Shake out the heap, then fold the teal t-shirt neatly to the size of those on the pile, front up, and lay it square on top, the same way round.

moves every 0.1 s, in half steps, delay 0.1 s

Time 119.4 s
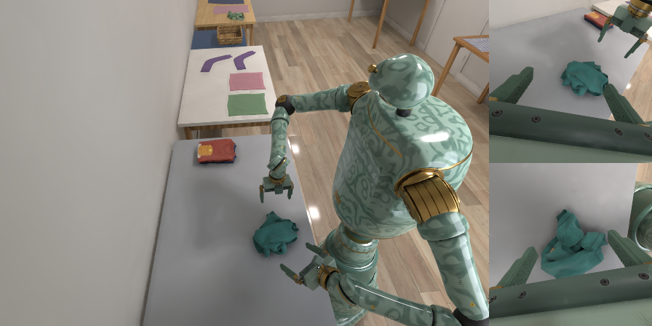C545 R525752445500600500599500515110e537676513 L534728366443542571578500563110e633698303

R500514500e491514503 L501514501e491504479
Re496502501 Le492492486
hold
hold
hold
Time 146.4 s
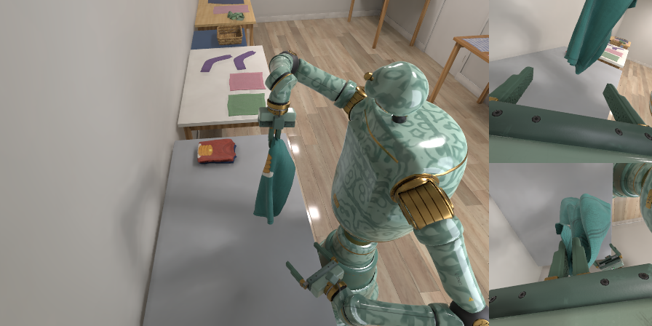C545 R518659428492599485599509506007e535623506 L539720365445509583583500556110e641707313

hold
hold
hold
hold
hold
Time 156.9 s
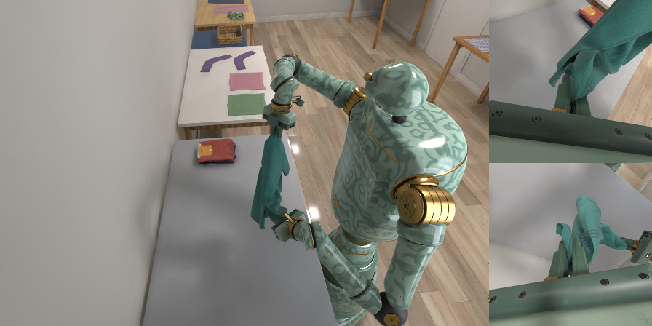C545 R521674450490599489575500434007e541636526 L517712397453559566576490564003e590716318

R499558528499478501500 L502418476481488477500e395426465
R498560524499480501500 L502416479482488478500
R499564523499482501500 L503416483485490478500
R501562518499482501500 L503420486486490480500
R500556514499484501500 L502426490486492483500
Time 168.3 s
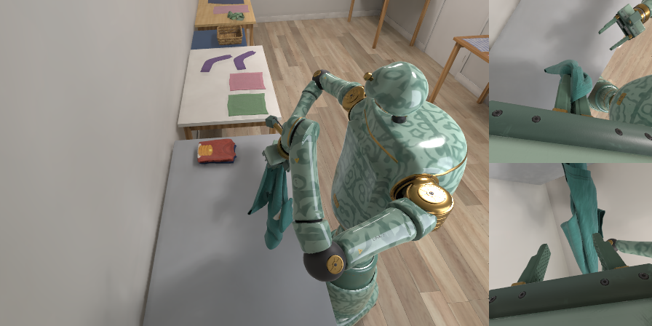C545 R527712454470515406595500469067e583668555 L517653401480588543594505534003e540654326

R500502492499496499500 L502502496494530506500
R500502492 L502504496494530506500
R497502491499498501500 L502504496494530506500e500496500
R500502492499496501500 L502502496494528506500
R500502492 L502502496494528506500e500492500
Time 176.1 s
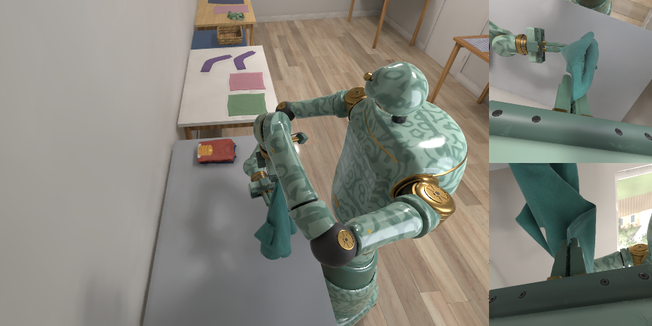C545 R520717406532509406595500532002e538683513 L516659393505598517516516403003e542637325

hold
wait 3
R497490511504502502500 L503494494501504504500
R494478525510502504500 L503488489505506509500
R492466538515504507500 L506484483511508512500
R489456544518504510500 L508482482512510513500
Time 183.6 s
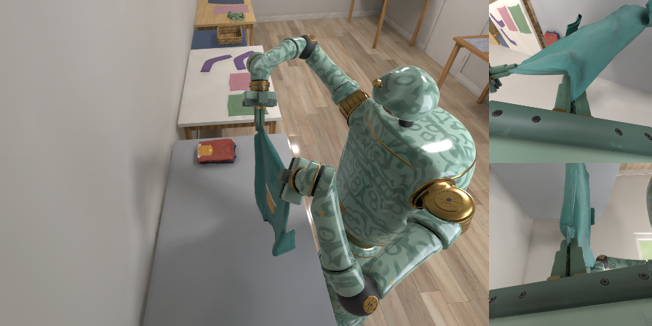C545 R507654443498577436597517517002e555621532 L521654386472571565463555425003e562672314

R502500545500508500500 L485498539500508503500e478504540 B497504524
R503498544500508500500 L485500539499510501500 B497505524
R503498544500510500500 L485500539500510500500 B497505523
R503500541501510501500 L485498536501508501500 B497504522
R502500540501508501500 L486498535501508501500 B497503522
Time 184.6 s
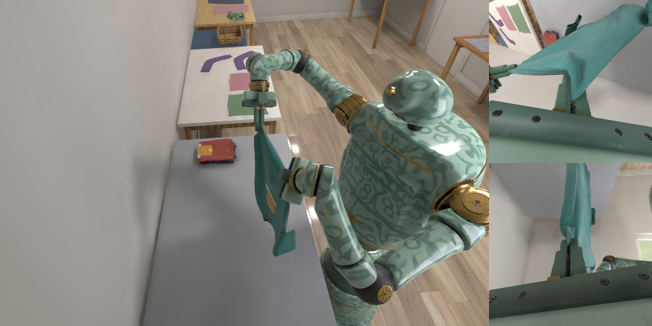C545 R507654442499577436597516518002e551636531 L521654386472571565463554425003e571671320

R501498527500506500500 L492498524500504500500 B498502513
R502498523500504500500 L492498521501504501500e490504524 B498502511
R502500517500504500500 L494500514501504501500 B499502510
R501498513 L496500510500504500500 B499502508
R500498508 L498498507 B499501505
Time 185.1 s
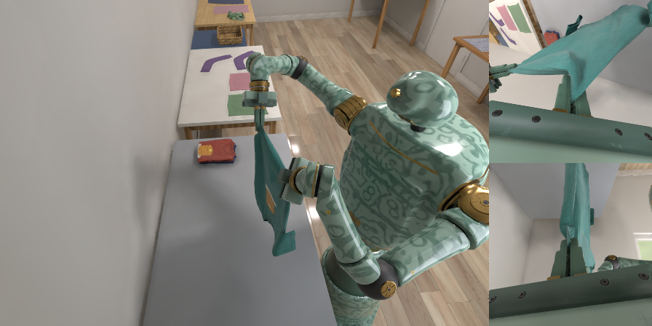C545 R507654443499577436597516518002e549641529 L521654386472571565463554425003e573671322

L500498506 B500500503
R501500504499502501500
hold
hold
hold
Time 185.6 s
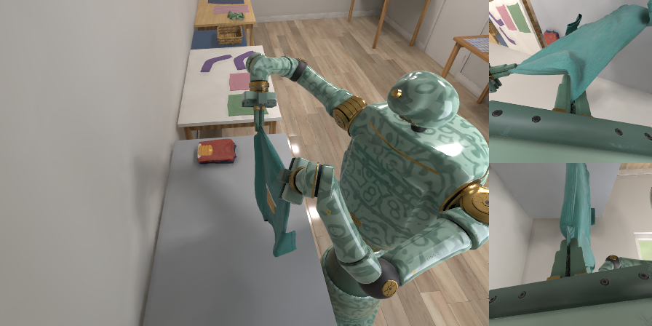C545 R507654443499576435597516518002e549642529 L521654386472571565463554424003e574670322

hold
hold
hold
hold
hold
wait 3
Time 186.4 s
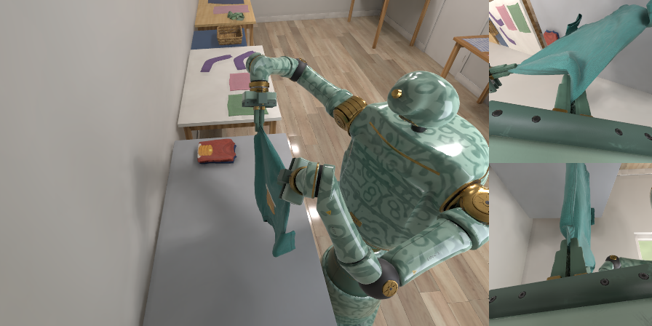C545 R507654442499576436597516518002e549642529 L521654386472571565463554424003e574670322

R497502506503498503500 L506500506501498499500
R493504510507494507500 L510502516504496496500
R487506515510490510500 L514506523507496493500
R484508521512488513500 L516508529509494492500
R482510522514488514500e493500496 L518510533510492490500
R480510522515486516500e493500496 L520508536510492490500
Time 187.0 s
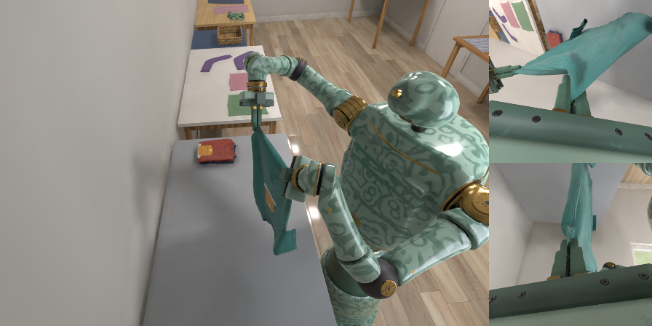C545 R503656446497581442594523527002e548641529 L524655391472569567470560426003e574674324

R478510524515486516500e492498494 L522508537510492490500
R480508522517486517500e494500497 L522510540510492490500
R481510521517486517500e493500496 L519510540512492489500
R480510519515486516500 L519510540512492489500
R480510519515484516500 L519508540510492490500
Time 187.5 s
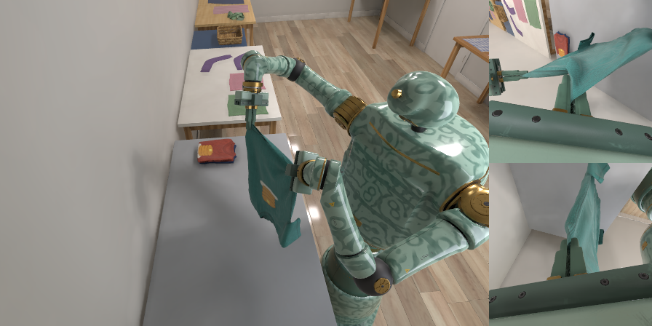C545 R498659452491588453585531543002e546640527 L529658402473564572482570431003e574679328

R483512519517484517500 L519508540510492490500
R483512519517486517500 L519508543512492489500
R481510518515486516500 L519508543512492489500
R483510517515486516500 L516510543510492490500e502524531
R483510517517486517500 L516510543510492490500
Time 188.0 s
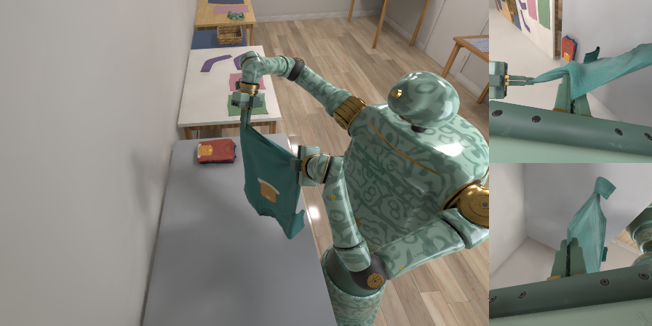C545 R492662457484592464572536559002e546640527 L533661414473560576495578437003e574684334

R484510515517486517500 L516510546512490489500
R484510515515484516500 L516510546512490489500
R484510515515484516500 L515508544510492490500
R486508514515486516500 L515508544510492490500
R486508514515486519500 L513508546510492490500
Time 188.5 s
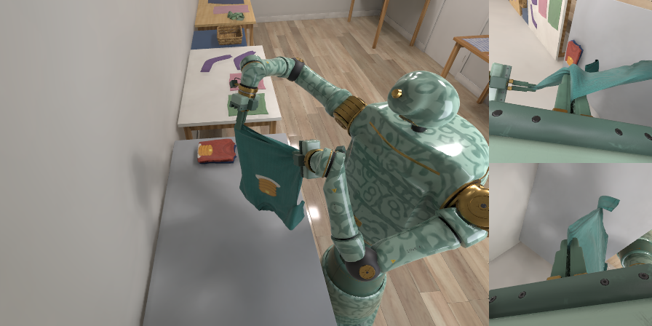C545 R488665461474593475557536574002e546640527 L537664426472555579507583445003e575690342

R487510512515486519500 L514510547510492490500
R487510512515486516500 L513508548512492489500e501506516
R487508512515486516500 L513508548512492489500e497496506
R488508511517484517500 L510510546510492490500e496494504
R488510511517486517500 L510510546510490490500e496494507
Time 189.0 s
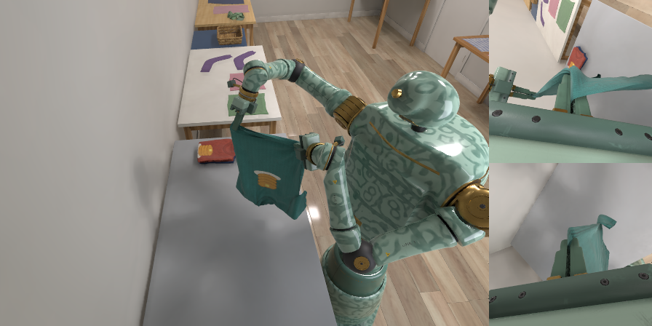C545 R484668465462591483541533585002e547642528 L539667439471549582520587455003e575691347

R490510510515486516500 L510508548512490489500e494492511
R490508510515486516500 L509508550512492489500e494492514
R490508510517484517500 L509510550510492490500e494492514
R490510510517484517500 L507510548510492490500e495490515
R493510510515486516500 L507508548512492489500e495490518
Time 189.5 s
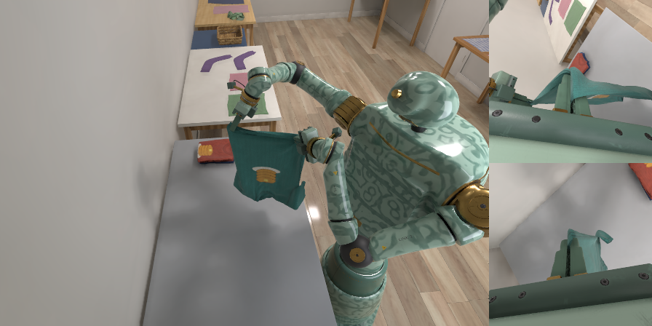C545 R481671467451586490523524594002e548646529 L541670453468544584531588466003e573689351

R493508510515486516500 L506510550512492489500e494488520
R493510510515486519500 L506510550510492490500e494488522
R494510508515486519500 L506510550510492490500e494488525
R494508508515486516500 L504508551512492489500e496490528
R497508508515486516500 L503508550512492489500e502500537
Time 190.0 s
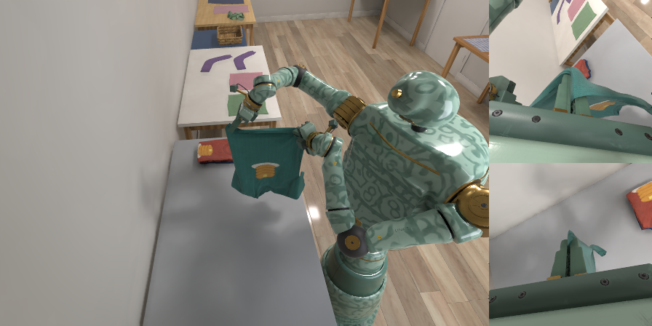C545 R479674470438578495506511599002e551651531 L542673468465538585544587479003e572686358

R497508508515486516500 L505508548510494490500e502498534
R496508507512486516500 L505508545509494492500e481454512
R497506506510490513500 L502504537507494493500e459392489
R499506501508494509500 L501506521506496494500e458364479
R497512491504496504500e501494501 L501516499502498493500e478412480
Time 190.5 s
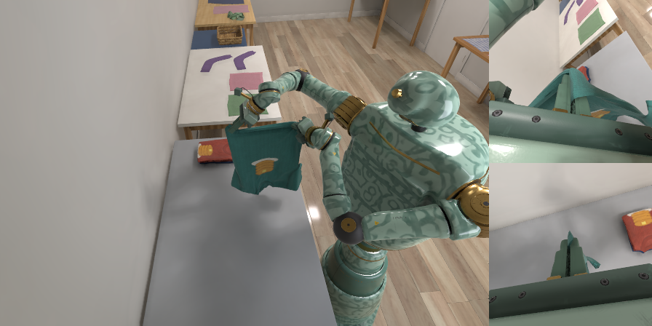C545 R479676472430572496495501600002e555656533 L542675478462534586550586488003e566668360

R499522482 L503526480499498493500e493474479
R502536468499498499500 L506536469496496493500e501510475
R502546459 L505546459495494491500
R501554452499500496500 L505552453493494490500
R501556449 L505556448492494488500
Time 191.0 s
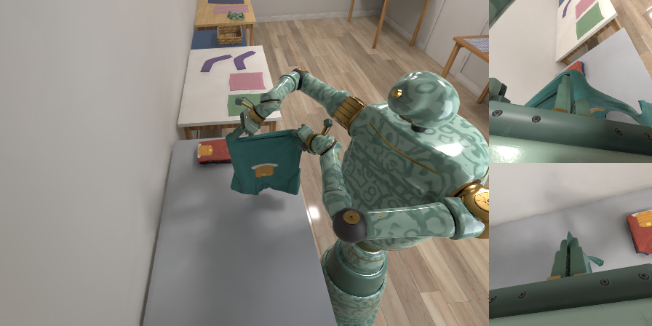C545 R479685465431572495493500600002e550651531 L542684472460539583557582489003e566669353

R501556446497498497500 L506558445493492487500
R501556443497498497500 L506558445493492487500
R503556442499500496500 L506556445493494487500
R503556442499500496500e445488453 L507556444492494488500
R503554442497500497500e449496452 L506556442492492488500
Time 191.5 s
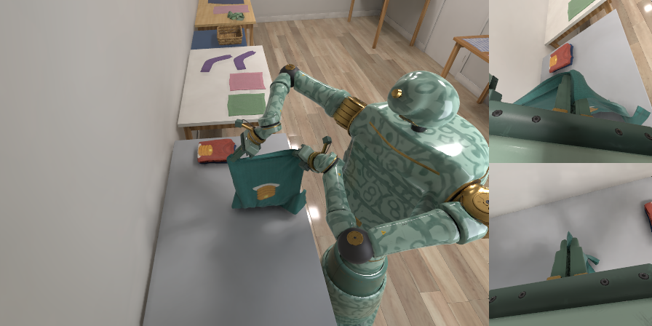C545 R480702449434575495493501600002e536645520 L543701456459549577567574489003e569676342

R504554444497498497500e449498444 L506556442492492488500
R503552442499498496500e449494438 L507554441493492487500
R504552441499500496500e451500437 L507552441495492489500
R504552441499500496500 L506552439493492490500
R503550439497500497500 L506552439492494488500
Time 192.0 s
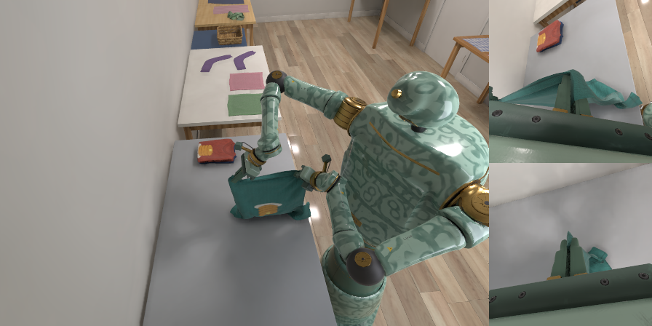C545 R481716434437577494492502600002e523645504 L544716440458557570574566490003e574682330

R503550439497500497500e462510428 L506552439493494487500
R504550441497500497500e466508427 L506552439493492487500
R504550441499500496500 L507554438492492488500
R503550442499498496500 L507554438492492488500
R503550442499498496500 L504552438493492487500
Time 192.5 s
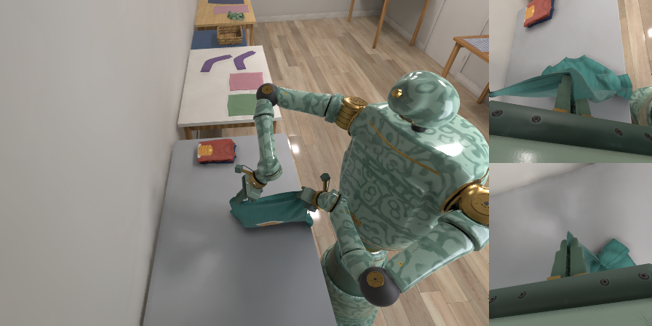C545 R482729419439579493493503600002e515649484 L545728426459565564581558492003e580684319

R504548444497500497500e485526432 L506552439493492487500
R504548441497500497500 L506552439492492488500
R504548441499498496500 L504550438492492488500
R503548442 L506552439492492488500
R504550444499498499500 L506552439495492489500
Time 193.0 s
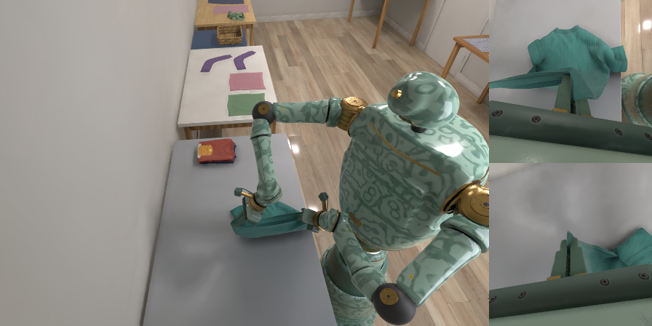C545 R483743404443581492492505600002e512658466 L546742410462573557587549495003e587686311

R504550444497498497500 L506552439495492489500
R504548441499498496500 L507550441493492487500
R504548444499500496500 L506550439492492488500
R506548442 L506548439492492488500
R504548441497498497500 L507548441493492487500
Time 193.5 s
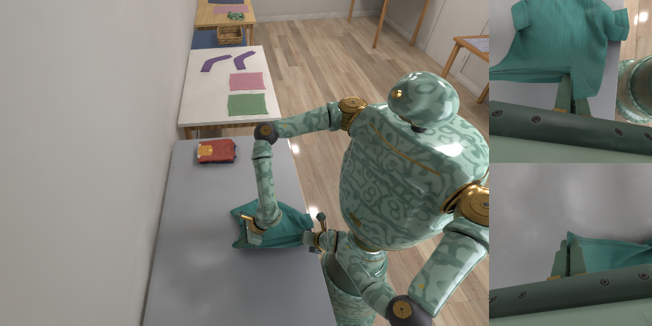C545 R484757388445583491492506600002e515670450 L547756394465580549592540500003e593686304

R504546441497498497500 L506548439495492489500
R504544441499500496500 L506548439493494490500
R504544441 L507546438492492488500
R506544439499498499500 L507544438492492488500
R503542439497498497500 L507542438493492487500
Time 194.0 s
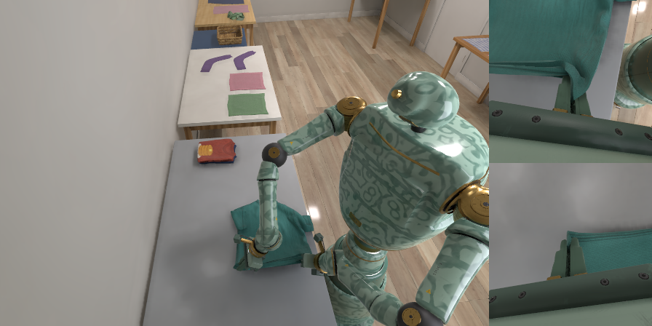C545 R486771370449585490492507599002e524682434 L549771375471586541595529505003e596685300

R503540442 L506540439495492489500
R503534445499500499500 L504536444493492490500e497486497
R502526456499498499500 L505526456495494491500
R501518469499500499500 L504518469496496493500
R499510487 L502510484
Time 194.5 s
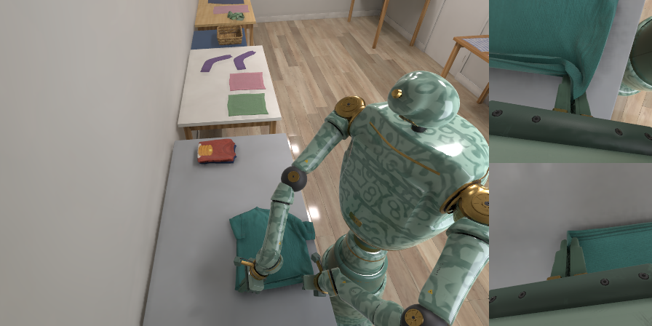C545 R487779357451587488491508599002e544692415 L550779363476590536597522510003e596682299

L502502496
hold
hold
hold
hold
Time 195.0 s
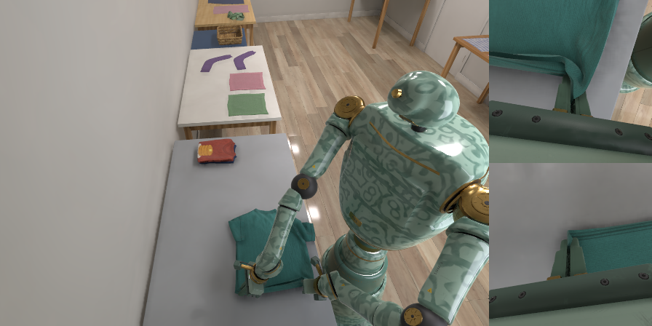C545 R487780356451586488492509599002e546693414 L550780361477591535597521510003e595682300

hold
R499498501
hold
R500498500
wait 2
L501500499493500501500
R500500500 L503502497487498504500
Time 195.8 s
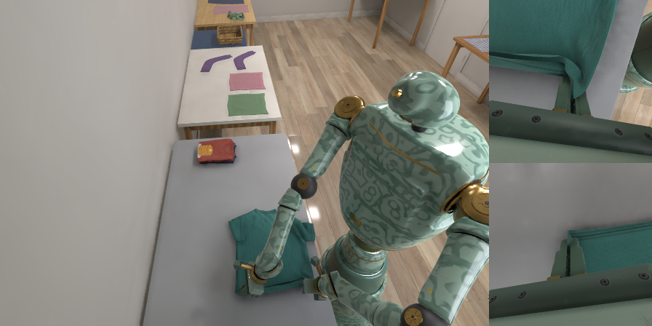C545 R487780356451587489492509599002e545693414 L550780361476591533597522510003e596682300

R500502500 L503504497483496505500
Re499502501 L502504496476496506500
R500502500 L500504494472496508500
R499502501500498500500 L499502496470494509500
R501502501 L502502496470494509500
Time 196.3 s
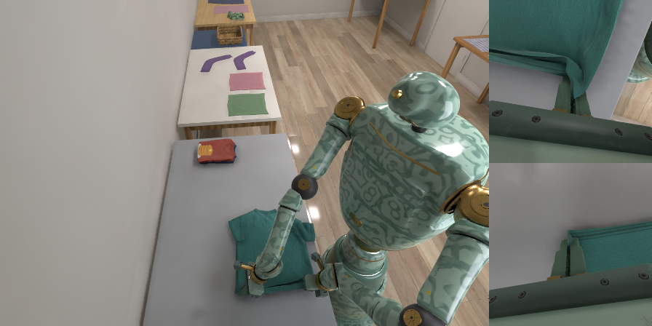C545 R486780356451587488492509599002e546693414 L550781360470594514595529509003e596687302

Re514502492 L503502494470496509500
R500502500 L500502494470496509500
L502502496474496508500
R501502501 L502502496479496507500
Re491500505 L500500497484496504500
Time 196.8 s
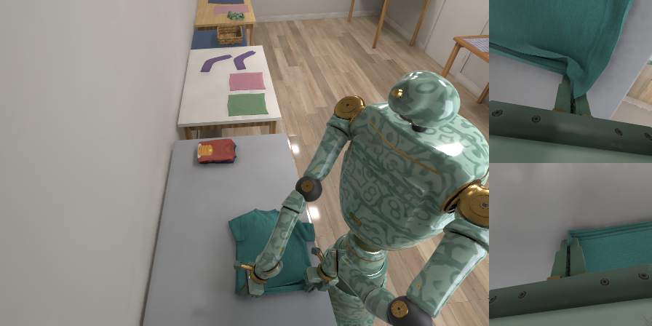C545 R487781356451587488491509599002e549694412 L550782358462592487592539504003e593692309

L501500499490498501500
hold
R500500500
hold
hold
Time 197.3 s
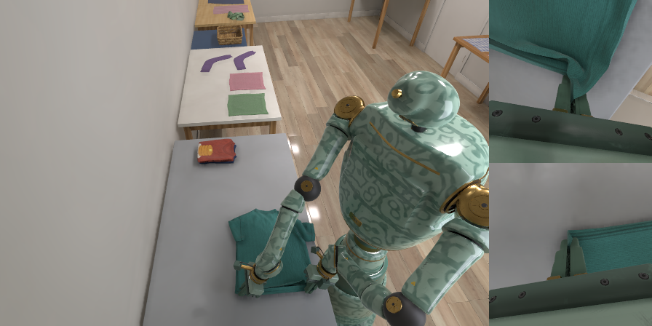C545 R487781356451587488491509599002e549694412 L550782358462591483592539503003e593693310

hold
L501498501
R500498500500500500527e494500503 L501498501501500501527
hold
hold
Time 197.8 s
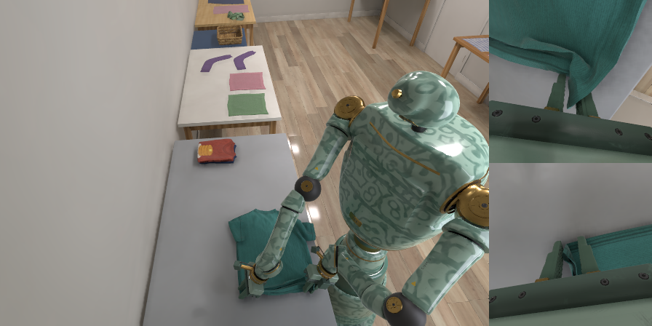C545 R486781356451587488491509599029e548694412 L549781358460590483591541503028e593693310

R503500500
hold
hold
hold
hold
R502486493 L517496495
